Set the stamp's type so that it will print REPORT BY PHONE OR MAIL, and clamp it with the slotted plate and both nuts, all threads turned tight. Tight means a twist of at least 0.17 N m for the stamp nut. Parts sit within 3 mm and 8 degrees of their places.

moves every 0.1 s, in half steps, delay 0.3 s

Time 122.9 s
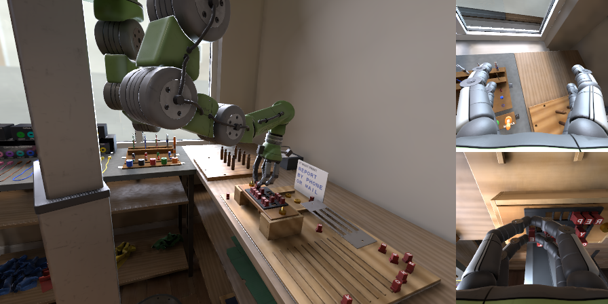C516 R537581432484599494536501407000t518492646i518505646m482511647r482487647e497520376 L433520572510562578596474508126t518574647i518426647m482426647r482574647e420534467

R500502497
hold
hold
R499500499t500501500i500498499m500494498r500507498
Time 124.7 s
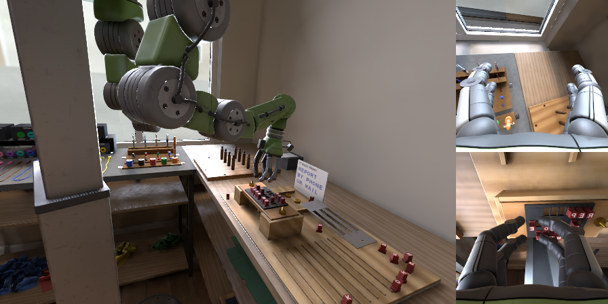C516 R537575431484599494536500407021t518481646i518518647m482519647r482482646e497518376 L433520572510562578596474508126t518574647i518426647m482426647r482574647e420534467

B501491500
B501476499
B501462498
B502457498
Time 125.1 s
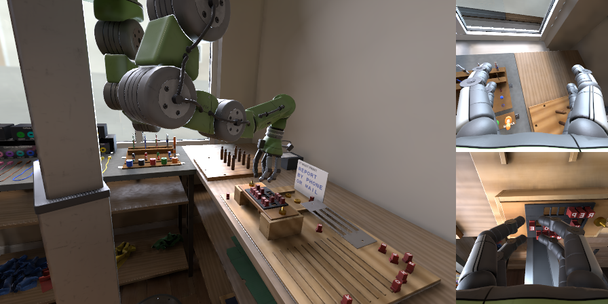C516 R537575431484599494536500407021t518481646i518518647m482519647r482482646e497518376 L433520572510562578596474508126t518574647i518426647m482426647r482574647e420534467

B502461498
B501473499
hold
hold
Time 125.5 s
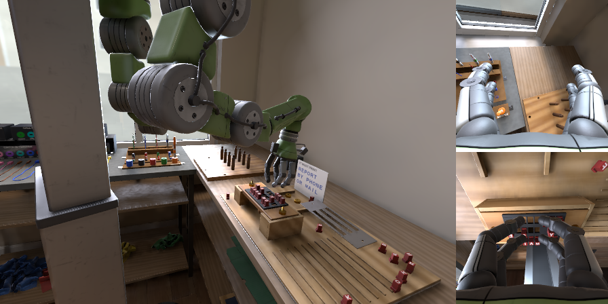C516 R549575419484599495535501406021t518481646i518518647m482519647r482482646e506518366 L446519560510561578596474507126t518574647i518426647m482426647r482574647e430534457

hold
hold
hold
hold
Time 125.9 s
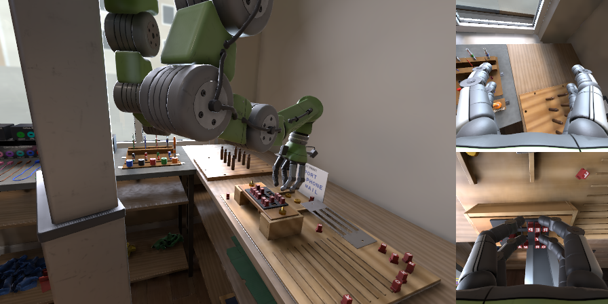C516 R552575416484599495535501406021t518481646i518518647m482519647r482482646e511518361 L448520557510562578596474508126t518574647i518426647m482426647r482574647e435534453

hold
hold
hold
hold
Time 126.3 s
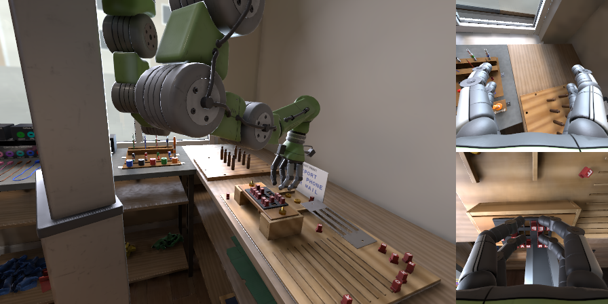C516 R552575416484599495535501406021t518481646i518518647m482519647r482482646e511518361 L449519557510562578596474508126t518574647i518426647m482426647r482574647e435534453

R497494500
R501492496500502500500
R512494484500508500500
R526498473500518500500
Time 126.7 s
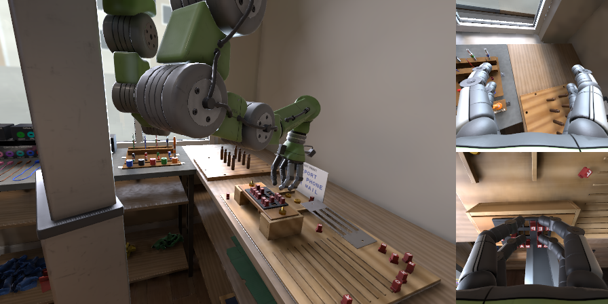C516 R551575416484599494535500406021t518481646i518518647m482519647r482482646e511518361 L448520557510562578596474508126t518574647i518426647m482426647r482574647e435534453

R550500454500536500500
R572500433500552500500
R586498416500562500500
R591498405500568500500
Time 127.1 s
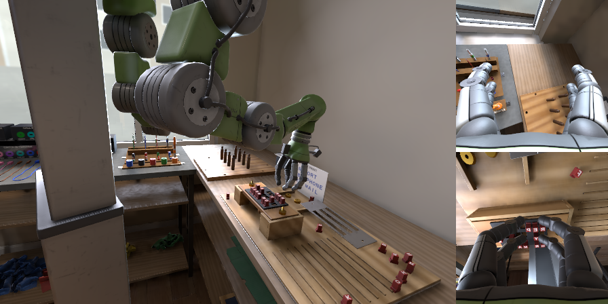C516 R554574414484599495529500404021t518481646i518518647m482519647r482482646e511518361 L448520557510562578596474508126t518574647i518426647m482426647r482574647e435534453

R590500395499572499500
R585500388499572499500
R577500382499572499500
R568506380499572499500
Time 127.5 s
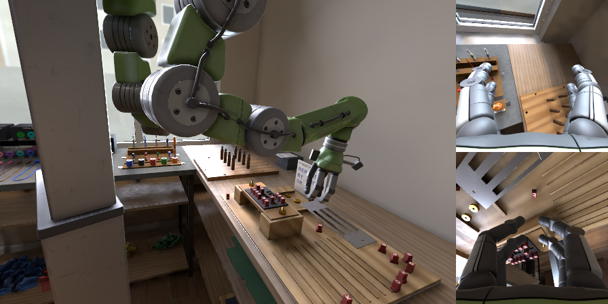C516 R571574398482598503485501401021t518481646i518518647m482519647r482482646e516519356 L448520557510562578596474508126t518574647i518426647m482426647r482574647e435534453

R559532374499572499500
R552558376499568499500
R540568394499556499500
R529564420499544499500
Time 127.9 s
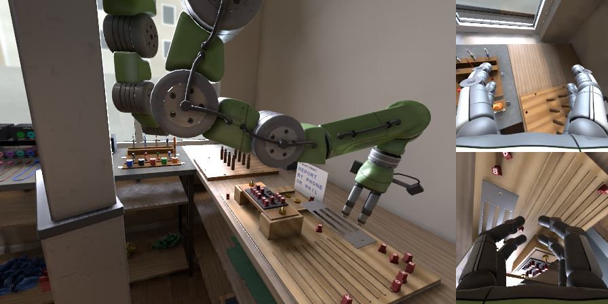C516 R590575370487598513431501427021t518481646i518518647m482519647r482482646e522522349 L448520557510562578596474508126t518574647i518426647m482426647r482574647e435534453

R516550452499526499500
R507536479499512499500
R500522494
R499514499
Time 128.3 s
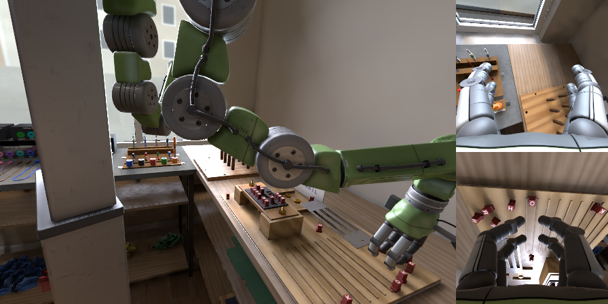C516 R598588351492598517410500456021t518481646i518518647m482519647r482482646e526528343 L448520557510562578596474508126t518574647i518426647m482426647r482574647e435534453

R500506500499500499500
R500502500
hold
hold
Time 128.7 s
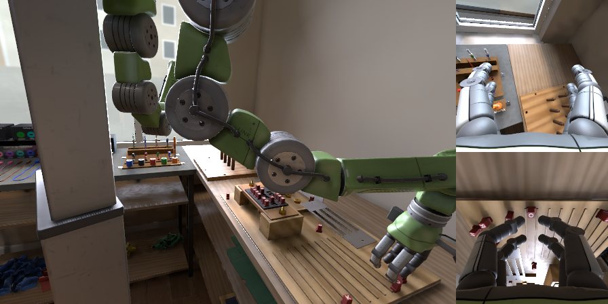C516 R599594349493598516408500461021t518481646i518518647m482519647r482482646e526530342 L448520557510562578596474508126t518574647i518426647m482426647r482574647e435534453

R500506497500504500500
R503512494500508500500
R501514496
R500514497500502500500
R499510499
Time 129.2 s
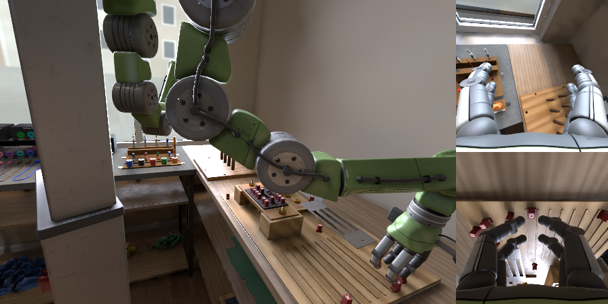C516 R599594348494599516407500462021t518481646i518518647m482519647r482482646e526531342 L448520557510562578596474508126t518574647i518426647m482426647r482574647e435534453

R499504499
hold
R499500499
hold
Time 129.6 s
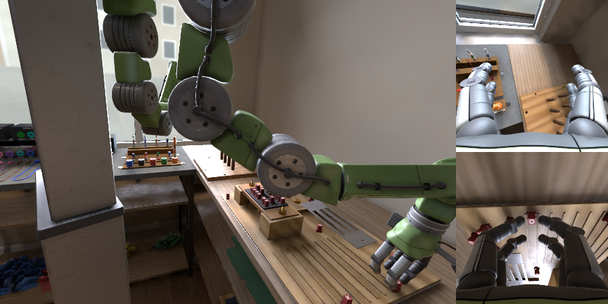C516 R600597348494598516406500465021t518481646i518518647m482519647r482482646e527532342 L448520557510562578596474508126t518574647i518426647m482426647r482574647e435534453

hold
Rt500502500i500497500m500497500r500502500
R499498499t500504500i500495500m500495500r500505500
Rt500504500i500494500
R499498499500502500500t500504500i500494500m500495500r500505500
Rt500504500i500494500m500495500r500505500
Rt500504500i500494500m500495500r500505500
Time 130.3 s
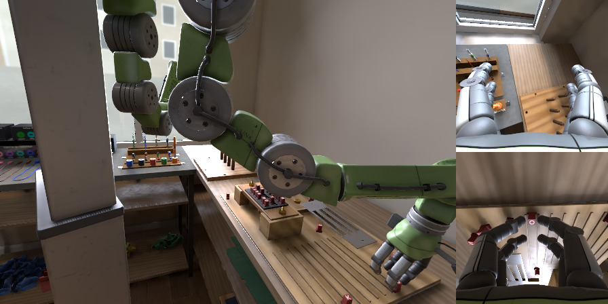C516 R600598348494599516406500465017t518483646i518516647m482517647r482483646e527532342 L448520557510562578596474508126t518574647i518426647m482426647r482574647e435534453

R499498499t500499500i500499499m500495500r500505500
R499494499m500495500r500505500
R500482500m500495500r500505500
R500464500t500504499i500494499m500497499r500503499
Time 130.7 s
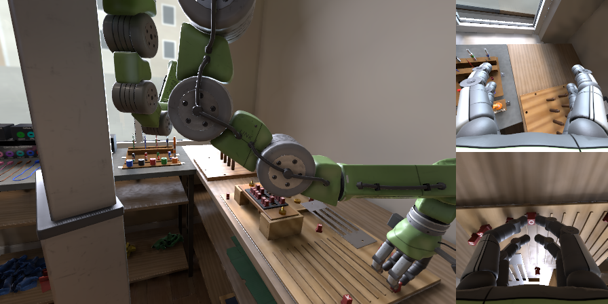C516 R600598348494599516406500466009t518487647i518512648m482511647r482489647e527532342 L448520557510562578596474508126t518574647i518426647m482426647r482574647e435534453

R499436501t500508497i500489496m500493496r500507496
R499410507
R502408532i500490496
R503424561t500507498
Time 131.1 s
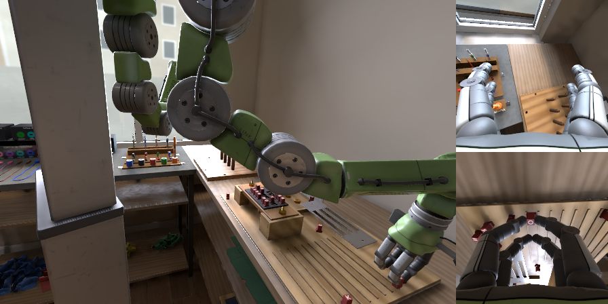C516 R600595348494599516406500466011t518485647i518512647m482507647r482493647e526531342 L448520557510562578596474508126t518574647i518426647m482426647r482574647e435534453

R501452595
R494476622e508492538
R482492635501498501500e500498541
R466498637
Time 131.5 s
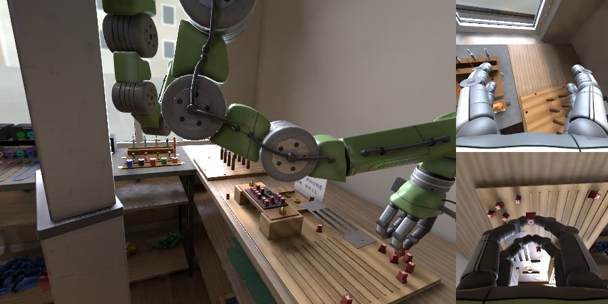C516 R600576355494599516406500466008t518487646i518510647m482506646r482494646e527525344 L448520557510562578596474508126t518574647i518426647m482426647r482574647e435534453

R446500631
R431498622
R415500609
R402500600
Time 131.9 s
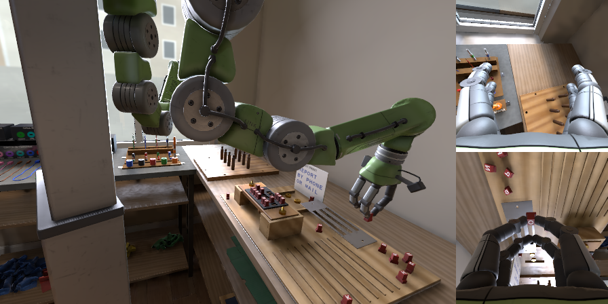C516 R597573383494599515406499465008t518487647i518510647m482506646r482494646e527524352 L449520557510562578596474508126t518574647i518426647m482426647r482574647e435534453

R387500586
R379500572
R375500552501498501500
R379500537
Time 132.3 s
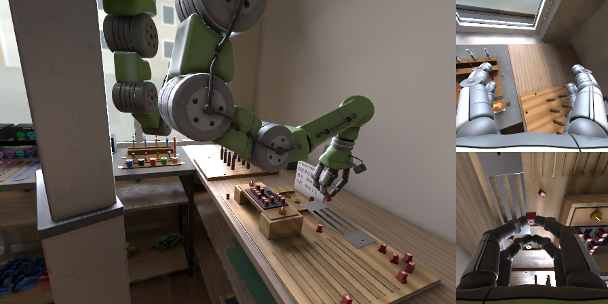C516 R580573407494599515406500465008t518487647i518510647m482506646r482494646e519528358 L448520557510562578596474508126t518574647i518426647m482426647r482574647e435534453

R401500522
R430502510
R463508501
R487512499
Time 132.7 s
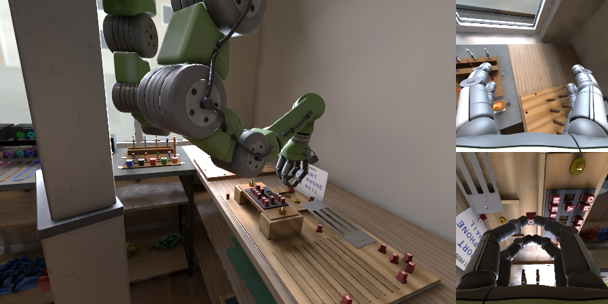C516 R554573420495599515407500464008t518487647i518510647m482506646r482494646e507532356 L448520557510562578596474508126t518574647i518426647m482426647r482574647e435534453

R499512499
R500510497
hold
R500504497
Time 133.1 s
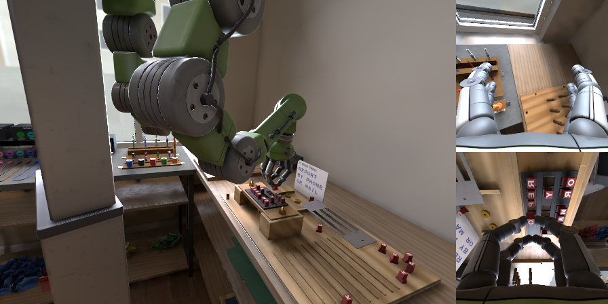C516 R544575422494599516407500464008t518487647i518510647m482506646r482494646e502533353 L448520557510562578596474508126t518574647i518426647m482426647r482574647e435534453

hold
R500500497
hold
hold
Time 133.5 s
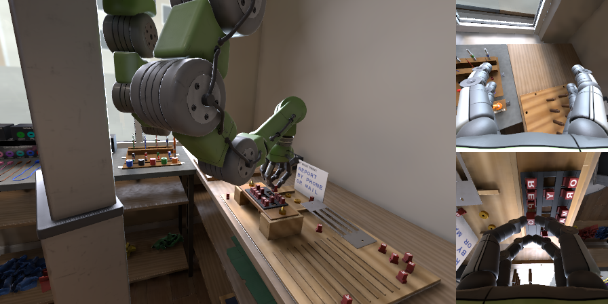C516 R544576422494599516407500464008t518487647i518510647m482506646r482494646e502534353 L448520557510562578596474508126t518574647i518426647m482426647r482574647e435534453

hold
hold
hold
R500498497
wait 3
R498510493503502497500
R497520492504504493500
R497520494
R500514497501502499500
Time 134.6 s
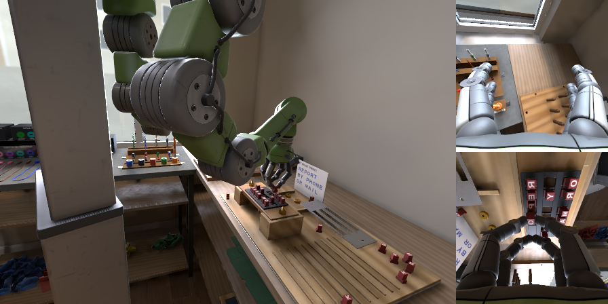C516 R544576422494599516407500464008t518487647i518510647m482506646r482494646e502534353 L448520557510562578596474508126t518574647i518426647m482426647r482574647e435534453

R500510497
R500506497
hold
hold
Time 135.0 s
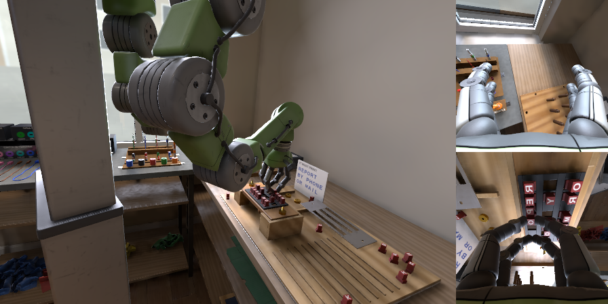C516 R544580421497598518406503466008t518487647i518510647m482506646r482494646e500536350 L448520557510562578596474508126t518574647i518426647m482426647r482574647e435534453

hold
R500500497500498500500t500504499i500495499m500497499r500503499
R500502497t500501500i500499500m500499500r500501500
Rt500499500i500501500m500501500r500499500
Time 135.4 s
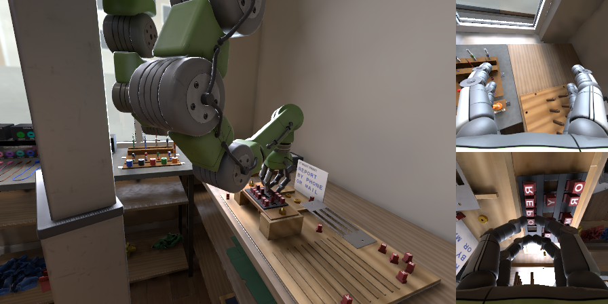C516 R544581421497598518406503466008t518487647i518510647m482506646r482494646e500537350 L448520557510562578596474508126t518574647i518426647m482426647r482574647e435534453

Rt500498500i500501500m500502500r500498500
Rt500498499i500502499m500502499r500498499
R499496499t500497500i500503500m500503500r500497500
R499482499t500495499i500507499m500509500r500491500
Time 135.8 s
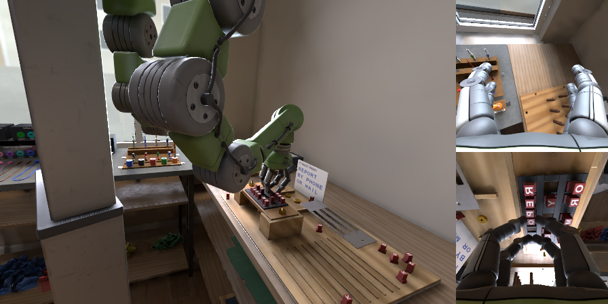C516 R544581421497598518406503465010t518486647i518512648m482507646r482493646e500537350 L448520557510562578596474508126t518574647i518426647m482426647r482574647e435534453

R500472500t500497500i500505500m500509501r500491501
R507472510501498501500t500499500r500493501
R519480518501492501500i500501500
R551488516504484501500m500502500r500498500
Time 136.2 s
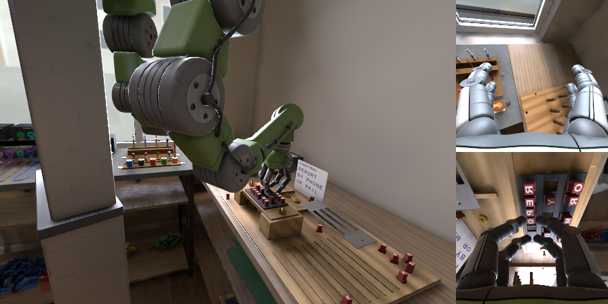C516 R544580421497598518406503465017t518482647i518515647m482511646r482489646e500536350 L448520557510562578596474508126t518574647i518426647m482426647r482574647e435534453

R581496500504478501500
R601498467504472504500
R607498434504468504500
R603498413506466503500
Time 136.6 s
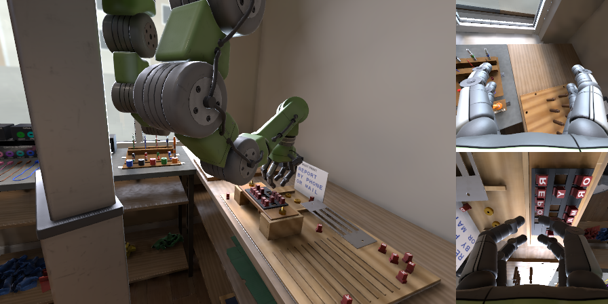C516 R549576424495598519408503460021t518481647i518518647m482518647r482483647e505534355 L448520557510562578596474508126t518574647i518426647m482426647r482574647e435534453

R600498404506466503500
R595498400504466504500
R594498399504466504500
R592498397503466503500
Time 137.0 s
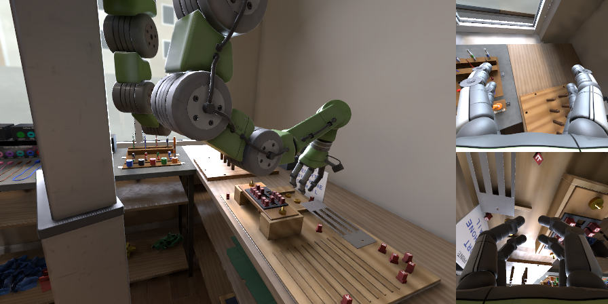C516 R568576416488597520418501443021t518481647i518518647m482518646r482482646e517530358 L448520557510562578596474508126t518574647i518426647m482426647r482574647e435534453

R591504396502464504500
R590526398502466504500
R583550402502468504500
R569562416500472503500
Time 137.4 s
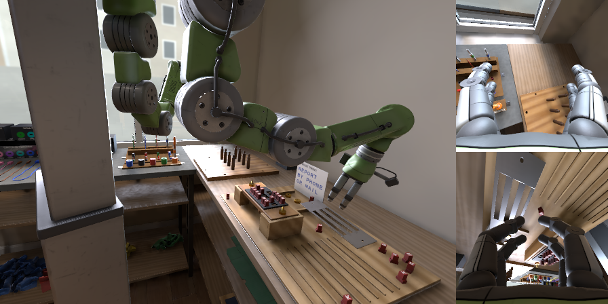C516 R591575392478595520437501422021t518481647i518518647m482519646r482482646e532522355 L448520557510562578596474508126t518574647i518426647m482426647r482574647e435534453

R552560439500480500500
R529548467500488497500
R511534486
R500522497
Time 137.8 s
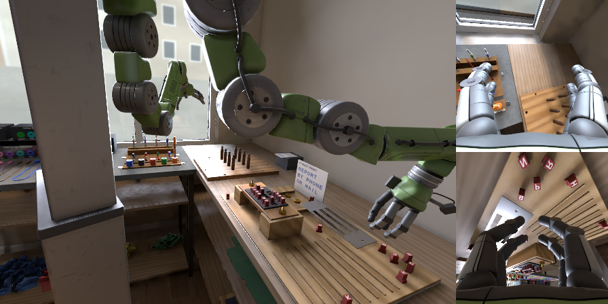C516 R609584371468594515457500410021t518481647i518518647m482519646r482482646e553514351 L448520557510562578596474508126t518574647i518426647m482426647r482574647e435534453

R499512501
R499508501499500499500
hold
hold
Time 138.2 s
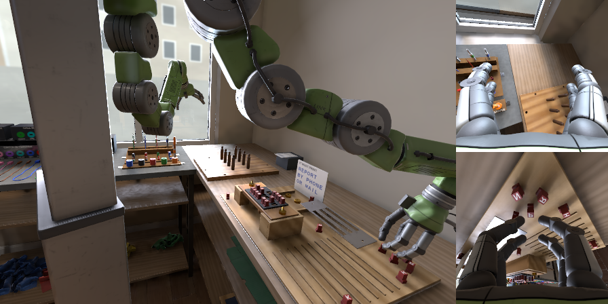C516 R613592366468594514462500408021t518481647i518518647m482519646r482482646e559514350 L448520557510562578596474508126t518574647i518426647m482426647r482574647e435534453

hold
hold
hold
hold
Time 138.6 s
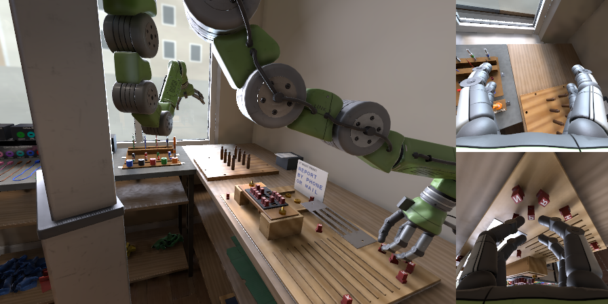C516 R613594367468594513462500408021t518481647i518518647m482519646r482482646e559514350 L448520557510562578596474508126t518574647i518426647m482426647r482574647e435534453

hold
R494498500
hold
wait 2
R497510500t500503500i500496500m500498500r500502500
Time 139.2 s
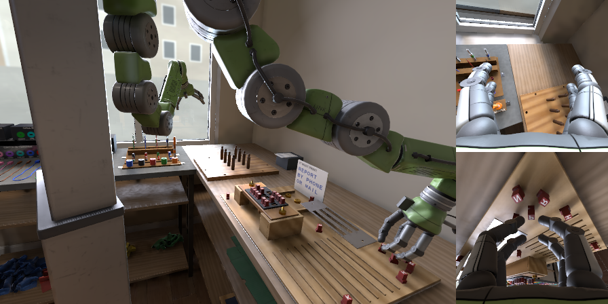C516 R613594367469594513462500408021t518481647i518518647m482519646r482482646e558514350 L448520557510562578596474508126t518574647i518426647m482426647r482574647e435534453

R496522499500498500500t500505500i500494500m500495500r500504500
R496516499t500505500r500504500
Rt500505500i500494500m500495500r500505500
Rt500505500i500494500m500495500r500505500
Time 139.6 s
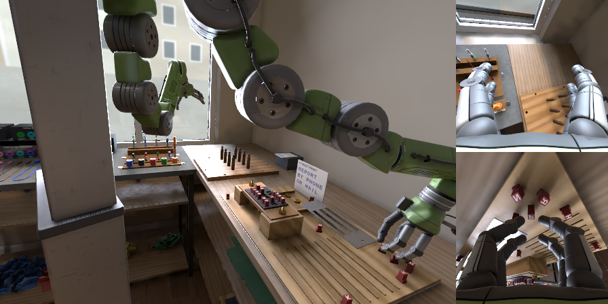C516 R613594367469594513462500408020t518482647i518518647m482518646r482482646e558515350 L448520557510562578596474508126t518574647i518426647m482426647r482574647e435534453

R497498500t500501500i500499499m500495500r500505500
Rt500500499m500495500r500505500
Rm500495500r500505500
Rm500495500r500505500
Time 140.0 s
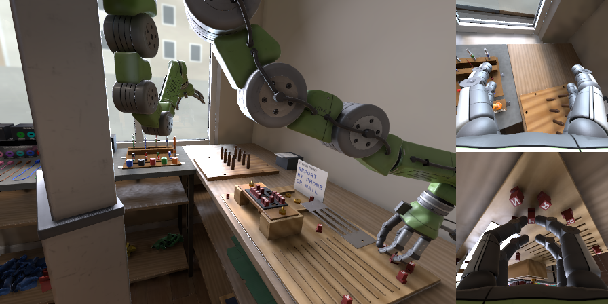C516 R612597367468594513463500407009t518487647i518512648m482512647r482487646e559515350 L448520557510562578596474508126t518574647i518426647m482426647r482574647e435534453

R499494499t500502499i500497499m500499499r500501499
R499480499t500505498i500492497m500494497r500505497
R499462501500502500500t500506498i500491497m500493496r500507496
R498434517500510500500t500506498
